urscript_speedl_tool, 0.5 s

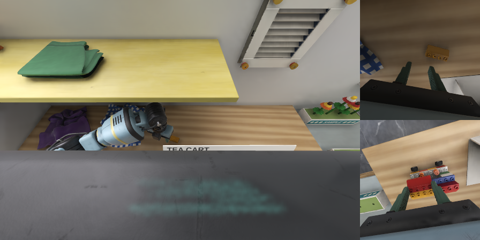R 565 491 74, 0 100 0, -100 0 1, 56. L -89 568 257, 0 100 0, 94 0 -34, 44. Base. Head 0 57. Camera 625, 0 84 55, 100 0 0

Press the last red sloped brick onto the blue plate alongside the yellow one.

speedl(in_tool([0.000, 0.001, -0.004, 0.00, 0.00, 0.00]), a=5) # right
rq_move(158) # right
speedl(in_tool([0.000, 0.000, 0.000, 0.00, 0.00, 0.00]), a=5) # left
rq_move(153) # left
set_base([0.000, 0.000, 0.000])
set_head([0.00, 0.00])
